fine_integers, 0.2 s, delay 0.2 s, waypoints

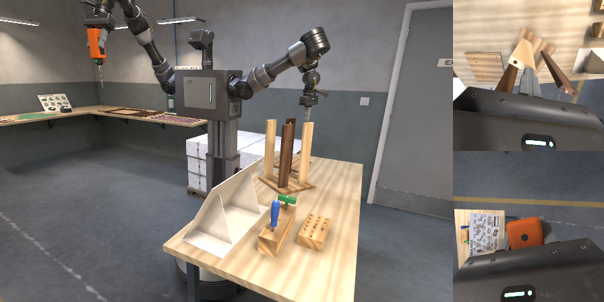R 614 -143 735, 42 12 -90, 27 -96 0, 42. L -111 536 402, 0 0 -100, 96 -30 0, 0. Base. Camera 1263 842 636, -82 -48 -30, -51 86 1
61371,-14284,73504,-29756,-4111,-6824,4177,-11076,53598,40162,-25261,-18634,11,0,0,0,0

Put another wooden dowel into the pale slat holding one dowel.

61291,-14215,73682,-29689,-4259,-6898,3184,-5961,55329,42704,-25896,-17261,561,2100,-19,-2,0
